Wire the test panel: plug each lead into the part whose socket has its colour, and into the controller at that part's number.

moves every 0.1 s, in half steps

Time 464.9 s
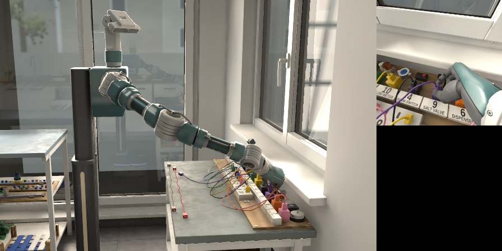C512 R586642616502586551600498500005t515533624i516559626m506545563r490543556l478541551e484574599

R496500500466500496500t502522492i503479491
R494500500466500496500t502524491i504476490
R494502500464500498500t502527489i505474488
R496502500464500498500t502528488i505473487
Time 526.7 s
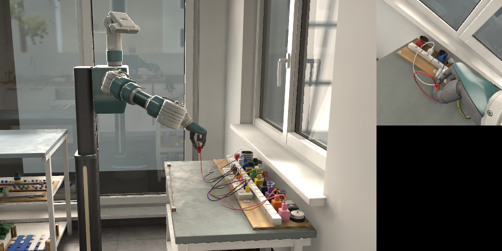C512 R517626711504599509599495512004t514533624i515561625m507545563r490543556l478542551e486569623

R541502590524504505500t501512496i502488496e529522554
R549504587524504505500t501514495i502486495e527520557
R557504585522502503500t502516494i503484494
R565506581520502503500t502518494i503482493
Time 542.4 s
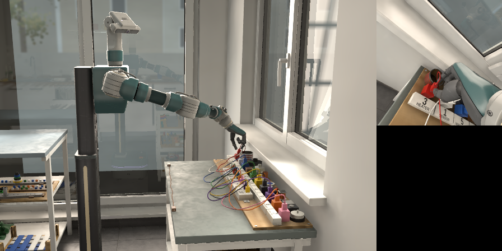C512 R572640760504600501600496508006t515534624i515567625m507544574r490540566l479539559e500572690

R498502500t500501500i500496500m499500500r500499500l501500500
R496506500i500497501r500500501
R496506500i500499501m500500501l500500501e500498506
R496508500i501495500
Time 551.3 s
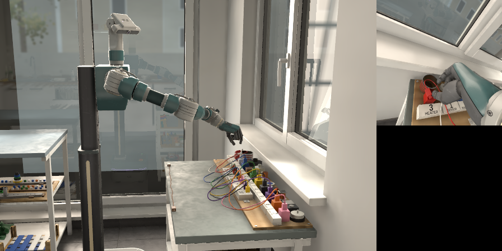C512 R570634761530595511590475464011t515528625i516565626m506544574r490540566l478539559e499575691

R496506506513530483500
R496508504513530483500
R496508506513530483500
R498508506513530483500
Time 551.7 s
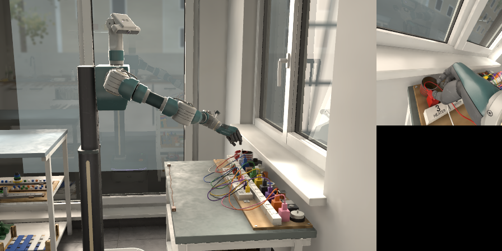C512 R570636762546588512574469440011t515528625i516565626m506544574r490540566l478539559e496581697

R498506506513528483500
R496508506513528483500e488516543
R496510506513530483500e487514549
R496510506513530483500
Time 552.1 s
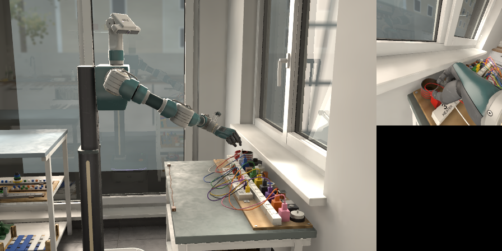C512 R571638762559581508555468423011t515528625i516565626m506544574r490540566l478539559e494585706

R498510506511530483500
R498514504511526485500
R496518504509520487500
hold
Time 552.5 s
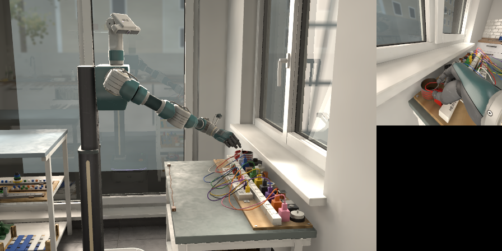C512 R571641763567574503538469413011t515528625i516565626m506544574r490540566l478539559e489588716

R498504500500504498500
hold
R498498500500500500500
hold
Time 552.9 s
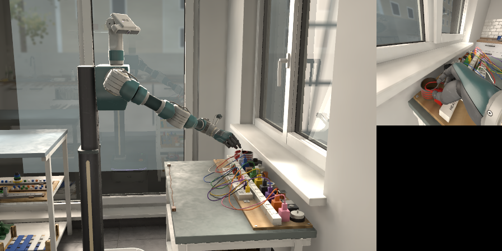C512 R571641763567574502537469413011t515528625i516565626m506544574r490540566l478539559e489588717

hold
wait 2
R496508504
R494518508
R494520506
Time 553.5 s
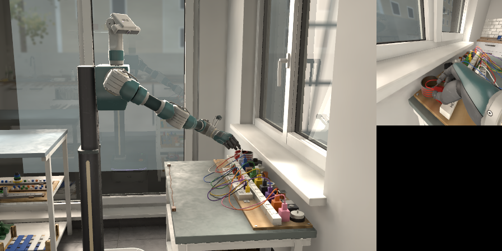C512 R570644764567574503537469413011t515528625i516565626m506544574r490540566l478539559e488589719

R498516498
R500516494
R500514496
R500510498
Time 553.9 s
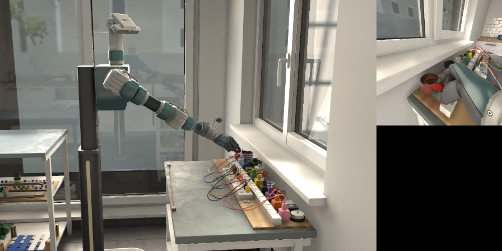C512 R571647763567574502537469413011t515528625i516565626m506544574r490540566l478539559e487590720

R498506498
hold
hold
Rt500505500i500497500
Rt500507500i500494500
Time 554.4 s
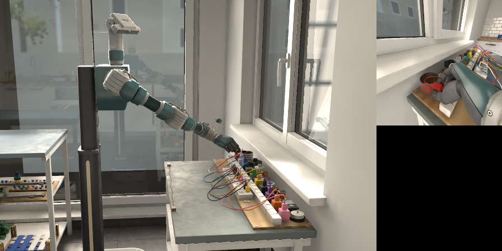C512 R571648763567574502537469413010t515529625i516565626m506544574r490540566l478539559e486591720

hold
Ri500496500
Rt501506498i501494498
Rt501510496i502489496m500500497r500500497l501500498
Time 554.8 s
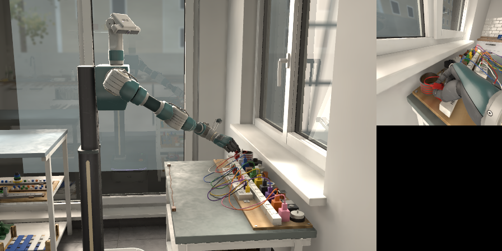C512 R571648763567574502537469413005t515533625i515562626m506544574r490540566l478539559e486591720

Rt501514495i502486495
Rm500500497r500500497l501500497
R498498500m500500497r500500497
Rm500500497l501500498
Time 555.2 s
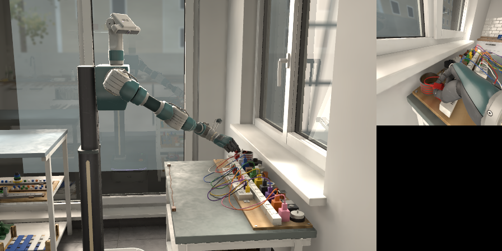C512 R571648763567574502537469413004t515534624i515561625m506544569r490540562l479539556e486591720

Rm500500497r500500497l501500498
hold
Rm500500497r500501497l500500498
hold
R498498498m500500497r500501497l500501498
hold
Rm500501497r500501498
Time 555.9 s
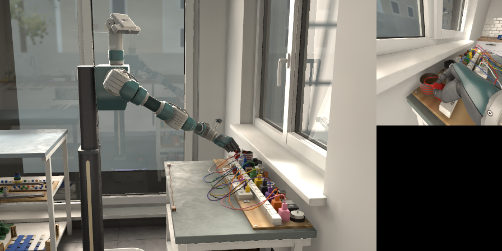C512 R571648762567574502537469413004t515534624i515561625m506544565r490541558l479540553e486591720

Rl500501499
hold
R498498502t501515495i502486495r499502499
Re488514505
R498496502e480526505
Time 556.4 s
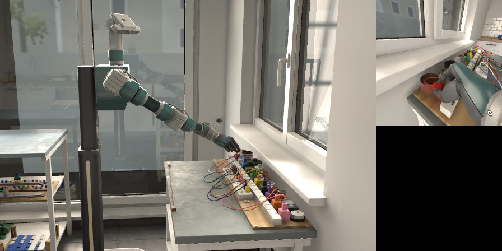C512 R571647762567574502537469413004t515534624i515561625m506545563r490543556l478541551e486592720

R496498500502500500500e476530505
R498496500e476528509
Re475526511
R498496502500500498500e475522515
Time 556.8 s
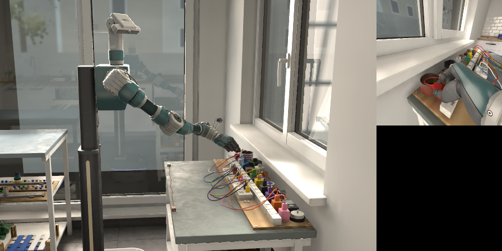C512 R571647762567574503538470413004t515534624i515561625m506545563r490543556l478541551e480598721

Re473520518
R498498500e473520520
R498498498e473520522
R494484498500502498500
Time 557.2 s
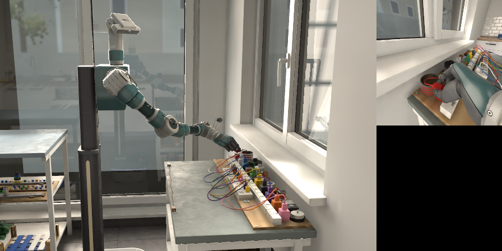C512 R571647762567574503538469413004t515534624i515561625m506545563r490543556l478541551e474603724

R484462499e501506482
R468448498500496500500e500520456
R444442493502488502500
R423446486502480504500
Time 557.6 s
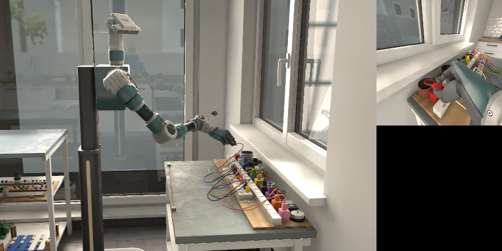C512 R564638762567574506541470414004t515534624i515561625m506545563r490543556l478541551e472608716

R411454477502472506500
R406468471502466506500e460542398
R408480467504464506500e462532394
R416488465504462508500e462522394
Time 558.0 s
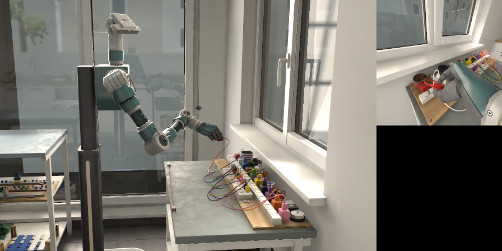C512 R546629757560577522560474425004t515534624i515561625m506545563r490543556l478541551e464617695

R422496462502462508500e460512392
R426500458502462508500e460500388
R427504454502464508500e460490384
R433506448504464508500e459478380
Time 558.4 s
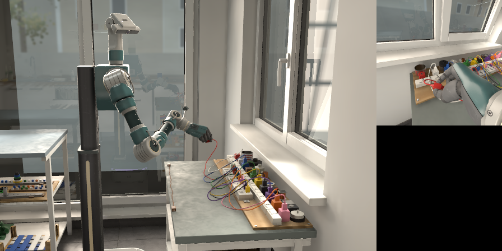C512 R528629747546579541582481446004t515534624i515561625m506545563r490543556l478541551e456618671

R439508443504462508500e459464374
R443510439502462508500e459446370
R446514435502464508500e459426370
R450518431502464508500e457408372
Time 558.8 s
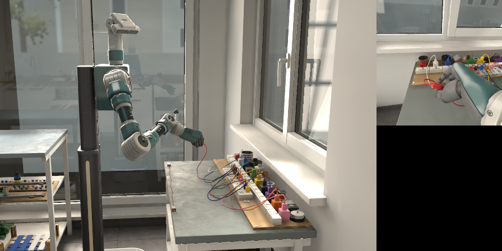C512 R515631734528580553595487470004t515534624i515561625m506545563r490543556l478541551e447607644

R454520422504464508500e457390378
R457522416504464508500e460374388
R461526410502464508500
R467528404502468506500
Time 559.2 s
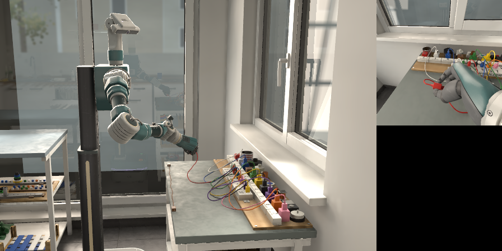C512 R507635718511580559599492493004t515534624i515561625m506545563r490543556l478541551e439582621

R470528399502478504500
R475524407502488504500
R482520425
R489516439
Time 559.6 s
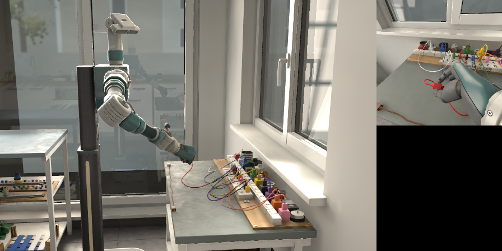C512 R501640697502579561600495504004t515534624i515561625m506545563r490543556l478541551e432564613

R491514442498500500500
R493514444
R495512448
R495512450
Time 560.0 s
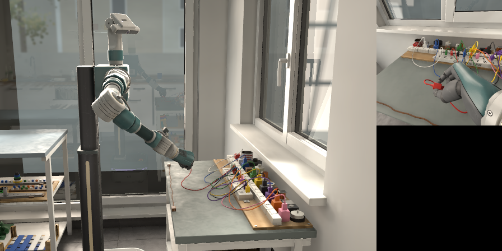C512 R500643685501580561600495505004t515534624i515561625m506545563r490543556l478541551e427559611

R495512450
R496516436
R497520414e436528506
R498522400500502498500
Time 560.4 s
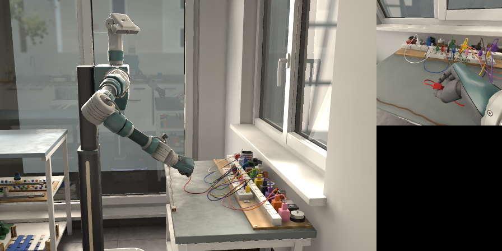C512 R500647669501579561600495505004t515534624i515561625m506545563r490543556l478541551e417561611

R498524398
R503522402502502498500
R507520401
R508518399
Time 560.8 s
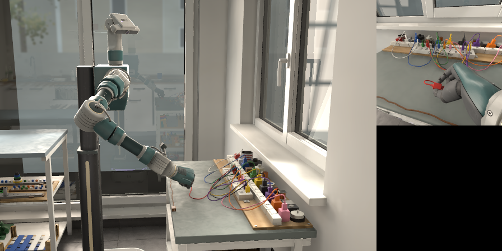C512 R501651647502579562600494504004t515534624i515561625m506545563r490543556l478541551e409569614

R510518399
R510518399498498500500
R512514399e531536510
R513512403e539538512
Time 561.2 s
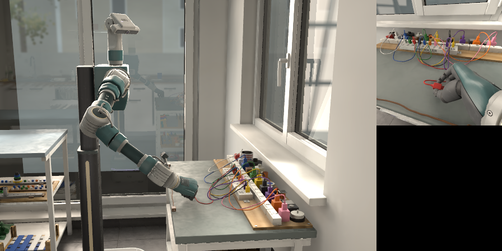C512 R503654624502579561600494504004t515534624i515561625m506545563r490543556l478541551e413575615

R511512411
R510512427
R507512448498498500500
R502510472
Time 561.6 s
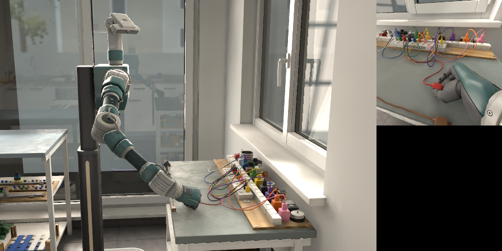C512 R505657609502579561600494505004t515534624i515561625m506545563r490543556l478541551e422581618

R500506492
hold
R496504502t499513496
Rt499506499i501493498
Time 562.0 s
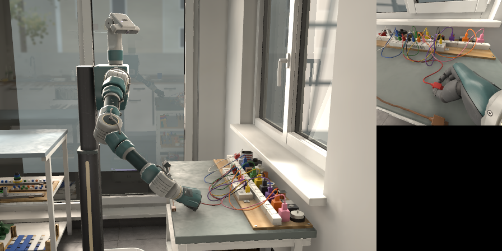C512 R505657609502579561600494505004t517535624i515561626m506545563r490543556l478541551e424582618

Rt499500500i500499500
Rt499498500i500501500
Rt499497500i500501500
Rt499496500i500501499
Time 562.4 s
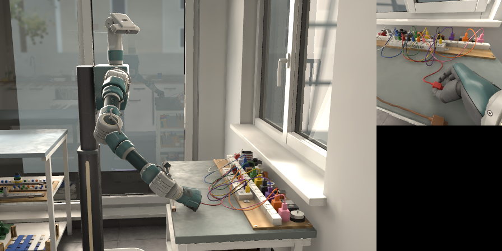C512 R505658609502579561600494505006t518534624i515564626m506545563r490543556l478541551e424582618

Rt499495500i500502499
Rt498495501
Rt498494501
R496496504494502498500t497494501
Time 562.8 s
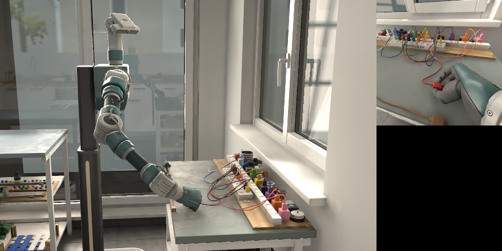C512 R505658609502579561600494505008t518532624i515565625m506545563r490543556l478541551e424582618

R494488506484502499500t497494501
R490482507474500499500t497495501
R492480506468500498500t497500500m500498512r501497510l501498508
R494484508466502498500t500508498i501494499m500498510r501497509l501498507
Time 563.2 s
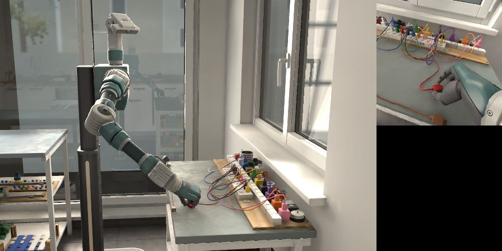C512 R505655609503590544600494506012t515528624i515566625m506543569r490541561l479540555e418573614

R494488508464502498500t500501500i500499500m500500509r500498508l500498507
R494488508464500498500t501504499i500497499r500500502l500500502
R492488506464500498500t500506499i500496499m500500499r500501499l500500499e487456491
R494488506468500500500t500498501i499502501m500500501r500500501l501500500e490466495
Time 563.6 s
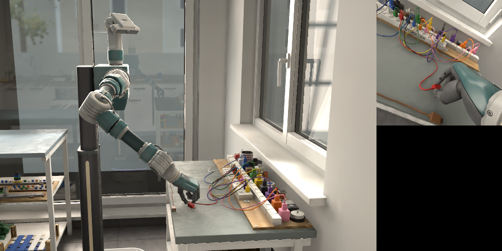C512 R504654610504598519600494507003t515534623i516561624m506543573r490540565l479539558e414561611

R494488506474500499500e494472496
R496490506476500499500t500495501l500500501e492486498
R496492506478500499500i500501500e484502501
R500492506480498499500e482512503
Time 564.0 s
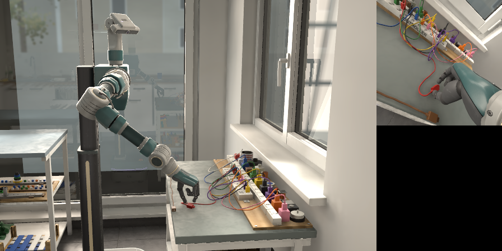C512 R504652610505600503599495509011t515529624i515565625m506544574r490540566l479539559e412556611

R498488504482498499500e472528508
R498486504484498497500e443574523
R503494512482498497500e434628546
R507498520476498497500e451638559
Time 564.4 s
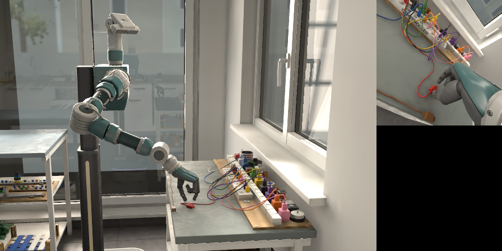C512 R504651610506599489599495510011t515529624i515565625m506544574r490540566l478539559e402572616

R509494520468498498500e469616562
R507492516464498498500e479594559
R503492514462500496500e485580557
R501492512462500496500e489570555
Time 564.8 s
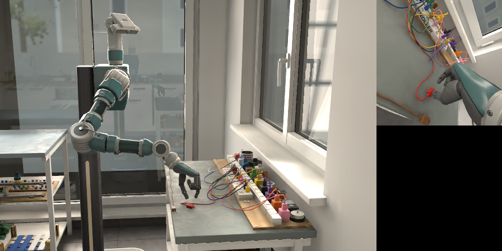C512 R505649612508593464599496512011t515529624i515565625m506544574r490540566l478539559e396594629

R501492512466500498500e493562552
R500494508478500499500e498538534
hold
hold
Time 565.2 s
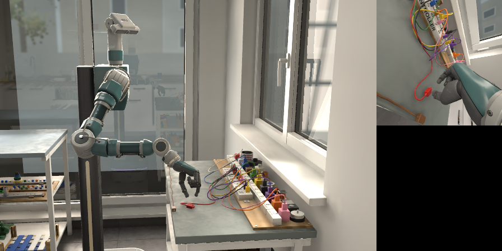C512 R505648613509587452599497513011t515529624i515565625m506544574r490540566l478539559e395602636

hold
hold
hold
R500498504
hold
R500500504
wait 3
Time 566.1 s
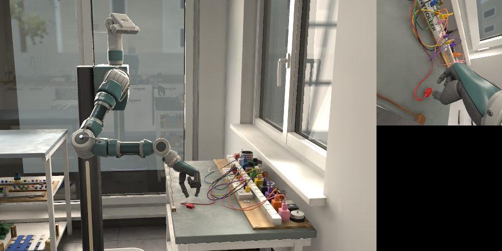C512 R505649613509587452599497513011t515529624i515565625m506544574r490540566l478539559e395603636

R496498500502484498500e488490495
R490496499502468496500e479478489
R488496497502464496500e477470483
R490498497502464496500e485464477
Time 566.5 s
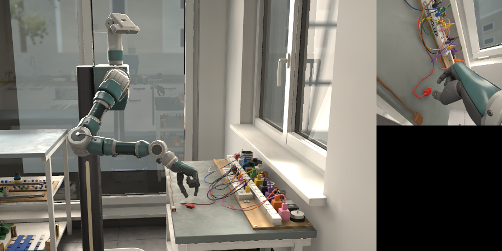C512 R504648613519588456595495530011t515529624i515565625m506544574r490540566l478539559e392599635

R492500498502462496500e490446461
R492500498504460496500e497428446
R490500497504462498500e505430450
R490500497502464498500e506458472
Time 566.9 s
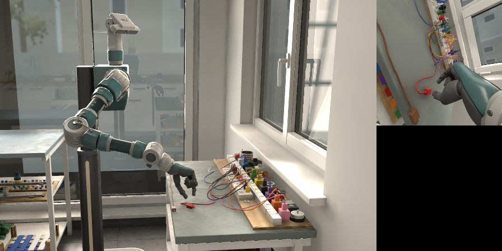C512 R503648612532588466583492556011t515529624i515565625m506544574r490540566l478539559e391586626

R490500497502464496500
R490498497504464496500
R490498499504462496500
R492500498504462496500
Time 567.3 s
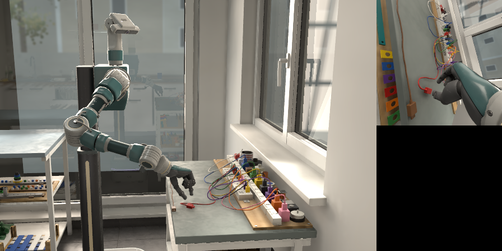C512 R501648611542588478565489575011t515529624i515565625m506544574r490540566l478539559e392587626

R492502496504462496500
R492500494502462496500
R492500494502464498500
R490502497502468498500
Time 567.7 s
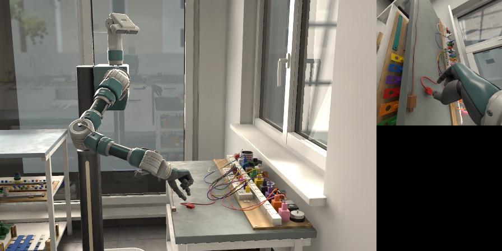C512 R500648610548587493541485590011t515529624i515565625m506544574r490540566l478539559e398590625

R494502498500480498500
R496500500500494500500
hold
hold
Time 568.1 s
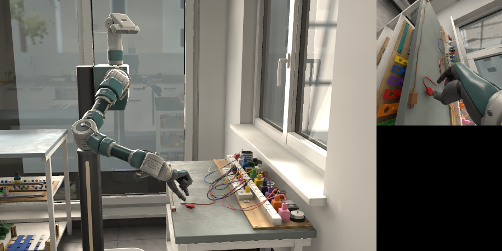C512 R499649610549587497533484593011t515529624i515565625m506544574r490540566l478539559e401590625

R504510500493504486500
R506522498488508473500
R502528500488508467500
R500528502488508467500
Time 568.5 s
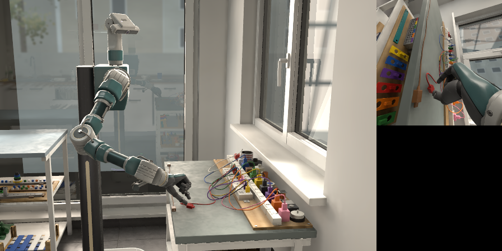C512 R500653609564576489534484593011t515529624i515565625m506544574r490540566l478539559e397597631

R498532502491506474500
R498530502493504486500
R500518502498502494500
hold
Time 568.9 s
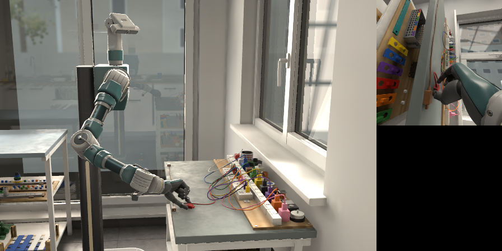C512 R500658609571568485535484592010t515529624i515565625m506544574r490540566l478539559e396603637

hold
R498500500t501503500i500497500
Rt500505500i500495500
Rt501505500
Rt501504500i501495500
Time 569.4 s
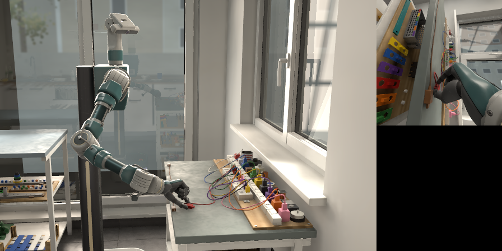C512 R500658609571569485535484592006t514532624i515562626m506544574r490540566l478539559e396603637

Ri501496499
Rt501507497i501492497m500500498r500501498l500500498
Rt502512496i502488496m500500497r500500497l501500497
Rt502511497i501490497m500500497r500500497
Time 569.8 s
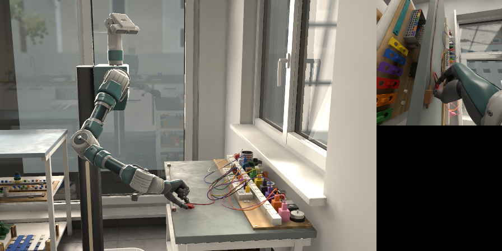C512 R500658609571569485535484592004t514533624i516560625m506544573r490540565l478539558e396603637

Rt501506498i500495498m500500497r500500497l501501497
Rt501505499i500496499m500500497r500500497
Rm500500497r500500497l500500498
Rt501505499m500500497r500501497l500501498
